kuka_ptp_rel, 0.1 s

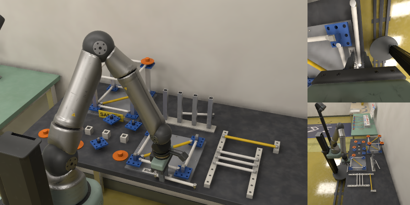R joints 15 28 -42 137 56 29 -13, 275 -274 29, 12 0 -99, -99 3 -12, 24. Torso joints 530. Base. Camera -714 -633 1032, 78 31 -54, 36 -93 -2

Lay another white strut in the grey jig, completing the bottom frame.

PTP_REL {A1 0.43, A2 0.30, A3 0.44, A4 -0.06, A5 0.53, A6 -0.17, A7 -0.52}
GRIP(23.3)
